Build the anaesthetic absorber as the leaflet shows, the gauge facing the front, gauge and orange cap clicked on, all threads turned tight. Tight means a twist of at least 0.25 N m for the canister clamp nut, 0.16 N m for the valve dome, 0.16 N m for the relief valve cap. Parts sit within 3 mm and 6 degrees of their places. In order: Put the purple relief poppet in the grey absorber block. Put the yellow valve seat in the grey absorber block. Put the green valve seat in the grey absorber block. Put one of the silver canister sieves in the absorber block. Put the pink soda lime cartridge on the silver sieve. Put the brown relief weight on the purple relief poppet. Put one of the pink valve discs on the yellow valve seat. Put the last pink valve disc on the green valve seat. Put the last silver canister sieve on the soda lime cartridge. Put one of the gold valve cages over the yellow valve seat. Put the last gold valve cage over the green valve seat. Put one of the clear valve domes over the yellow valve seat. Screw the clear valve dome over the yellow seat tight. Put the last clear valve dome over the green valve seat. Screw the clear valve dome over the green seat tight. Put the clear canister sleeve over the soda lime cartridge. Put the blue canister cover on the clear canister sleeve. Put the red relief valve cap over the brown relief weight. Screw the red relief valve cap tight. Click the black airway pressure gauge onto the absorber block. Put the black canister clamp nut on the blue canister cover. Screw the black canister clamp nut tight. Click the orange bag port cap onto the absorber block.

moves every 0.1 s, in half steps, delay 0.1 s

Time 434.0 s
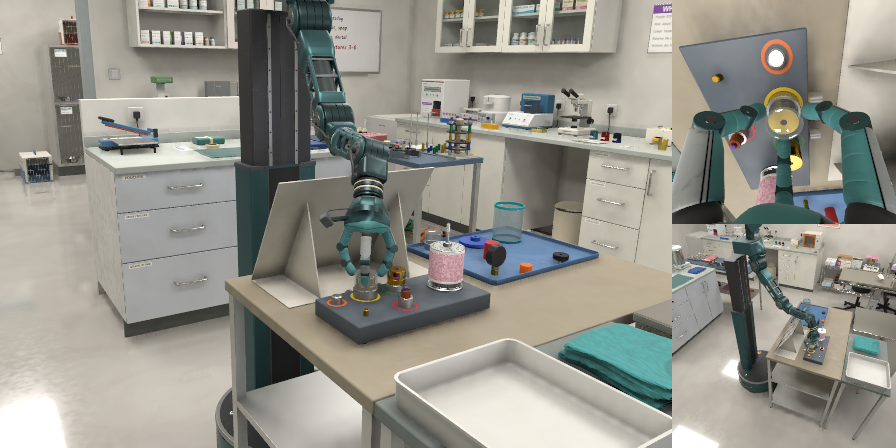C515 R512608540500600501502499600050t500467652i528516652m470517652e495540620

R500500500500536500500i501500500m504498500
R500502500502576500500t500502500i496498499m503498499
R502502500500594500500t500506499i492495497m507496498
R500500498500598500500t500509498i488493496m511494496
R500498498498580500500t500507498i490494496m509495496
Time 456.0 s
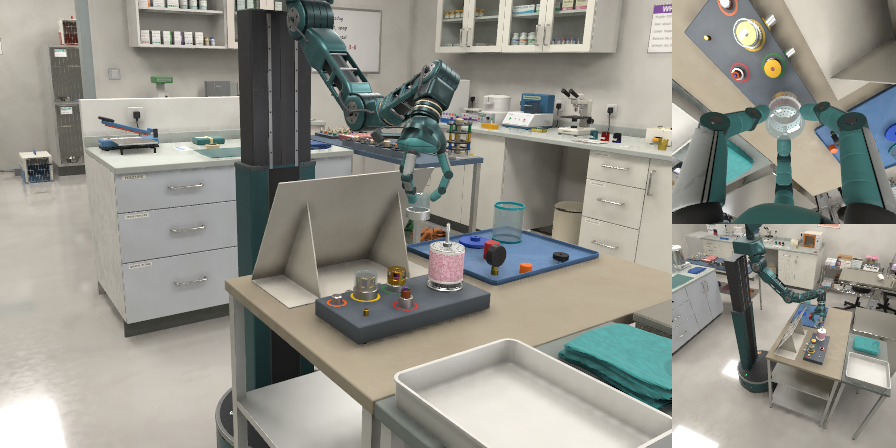C515 R538571554500600500558500581041t500472652i526515652m474515652e515534622

R453560477m519491492
R475574488500504500500m519491492
R492578496m519491492
R500574500i480490491m519491492
R500560502i480490491m519491492
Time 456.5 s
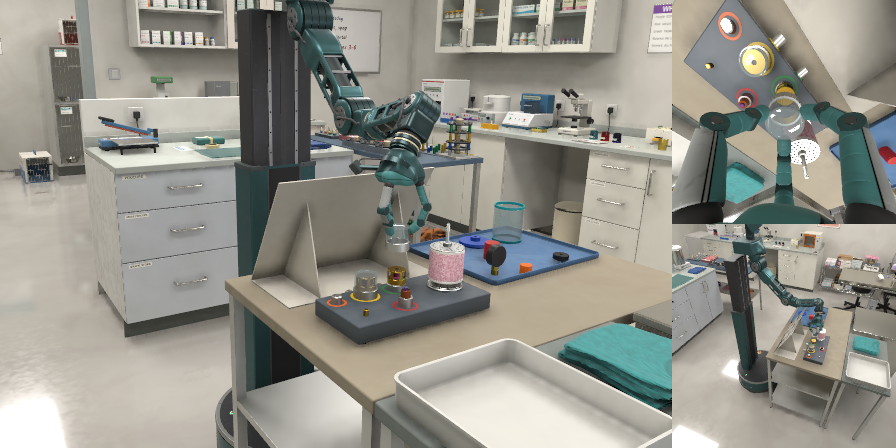C515 R529588550500600501562499578041t500472652i526515652m474515652e509536621

R500540500i480490491m519491492
R500520500i480490491m519491492
Ri481490491m519491492
Ri480490491m519491492
Ri481490491m519491492
Ri481490491m519491492
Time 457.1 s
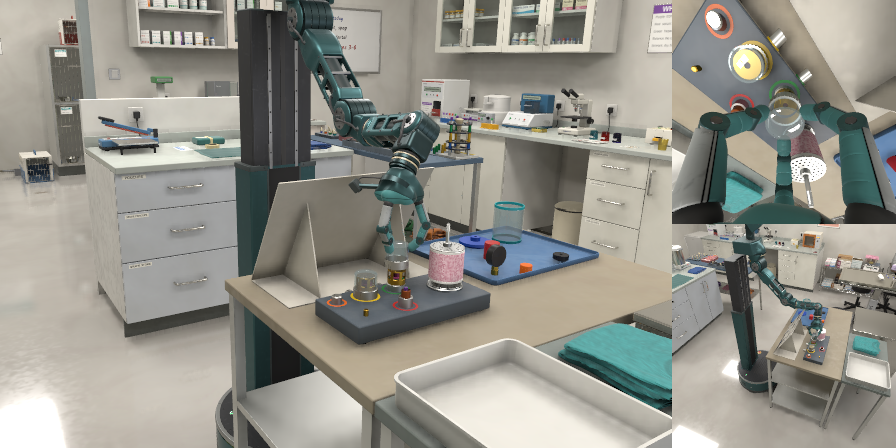C515 R529596550500600500562500578041t500472652i526515652m474515652e509537622

R500502500i481490491m519491492
R502504500m519491492
R502508500m519491492
R500510500m519491492
R500508500m519491492
R500506500m519491492
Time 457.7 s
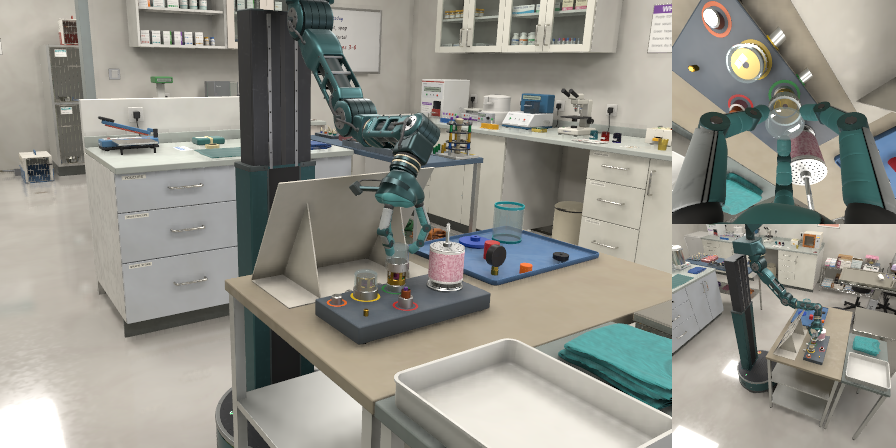C515 R529597550500600500562500578041t500472652i526515652m474515652e509537622

Rm519491492
Rm519492492
Rm519492492
Ri481490491m519492492
R500500500i481490491m519492492
R500506500i481490491m519492492
R498514500i481490491m519492492
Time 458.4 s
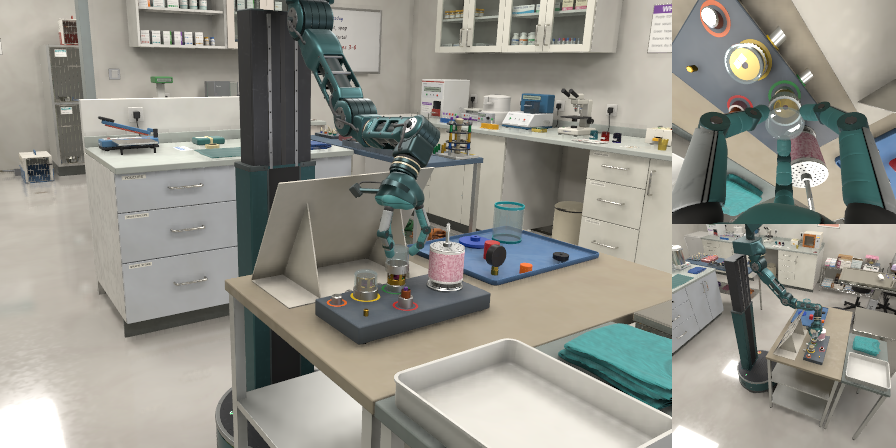C515 R529598550500600500562500578041t500472652i526515652m474515652e509537622

R498522500i481490491m519492492
R500526500i481490491m519492492
R500524500i481490491m519492492
R500520500i481490491m519492492
R500514500i481490491m519492492
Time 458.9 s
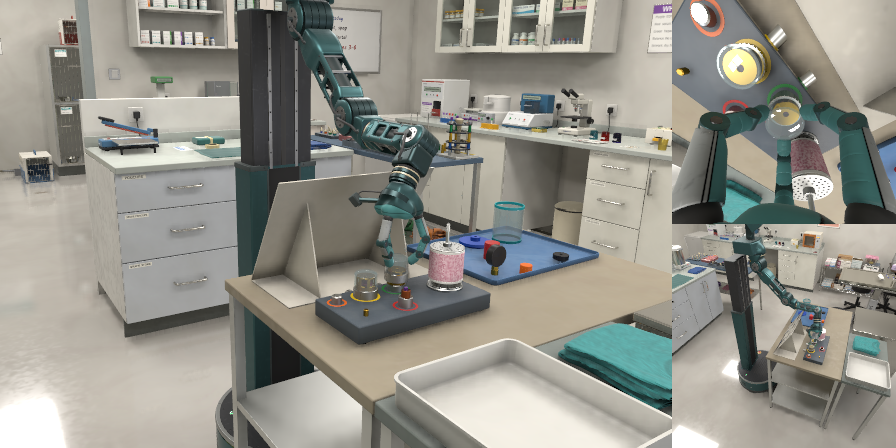C515 R529604550500600500562500578041t500472652i526515652m474515652e509536621

R500508500i481490492m519492493
R500504500i481490492m519492493
Ri480490491m519492492
Ri481491492m520492492
Ri481491492m520492492
Rt500513495i482491493m518493493
R500504500t500512496i484493494m516494494
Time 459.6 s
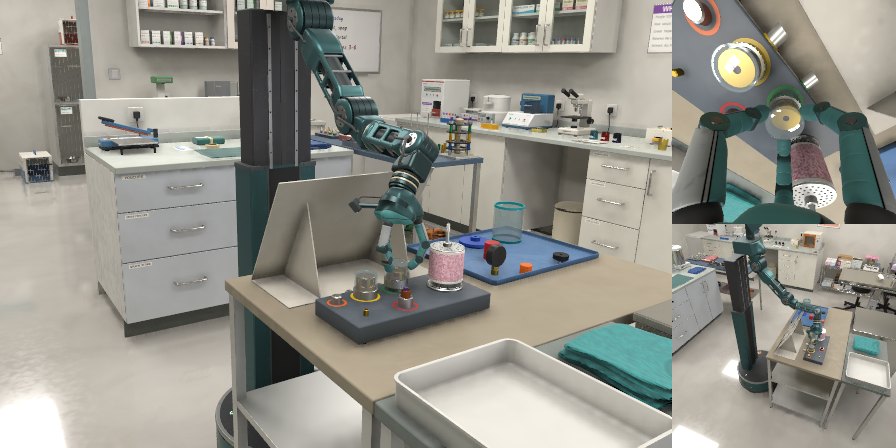C515 R529606550500600500562500578041t500472652i526515652m474515652e509536621

R500508500t500508497i488495496m512496496
Rt500503499i496498499m504498499
Rt500499500i500500499m499500500
Rt500499500i501500500
Rt500498500i501501500m499501500
Rt500498500i501501500m498501500
Rt500496500i503502500m497502500
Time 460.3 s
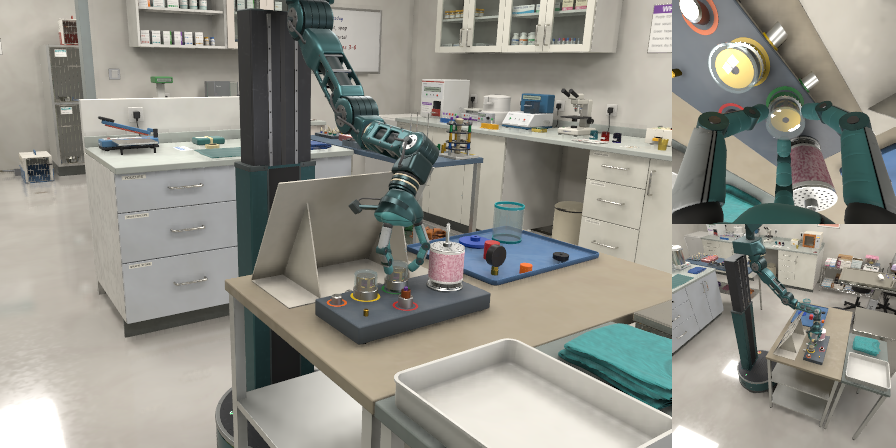C515 R529607550500600500562500578046t500470652i528516652m472516652e509536620

hold
Rt500497500i502501500m499501500
Rt500498500
R500500500500494502500t500498500
R500500500500466500500m499500500
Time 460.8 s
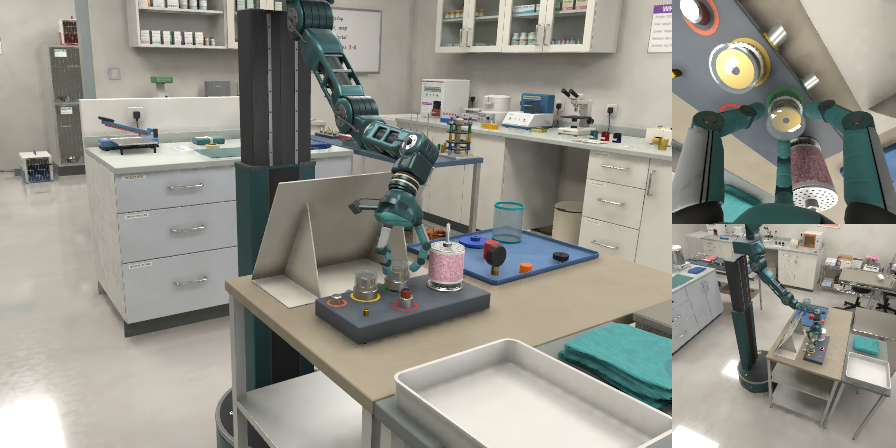C515 R529607550500600500562500578053t500466652i531518652m470517652e509536620

R500500502500436500500
R498500502500420500500
R498500500498422500500t500503500i498499500m502499500
R500500500498450500500t500508500i493496500m507496500
R500500500500490500500t500501500i498499500m502499500
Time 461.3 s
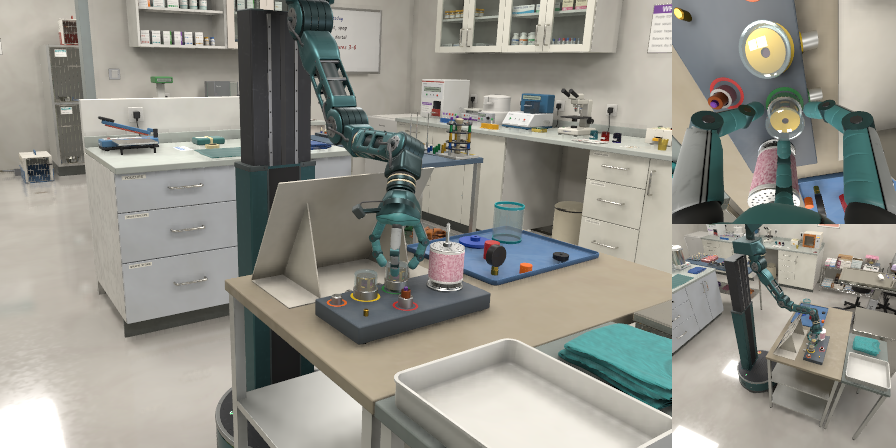C515 R529607550499600500514500599054t500465652i531518652m469518652e503544627

R500500500500544500500t500505498i493496498m506496498
R500500500500586500500t500506497i491495496m510494496
R500500498500596500500t500508497i490494496m511494496
R500498496500588500500
R500498496500572500500t500503499i495497498m506497498
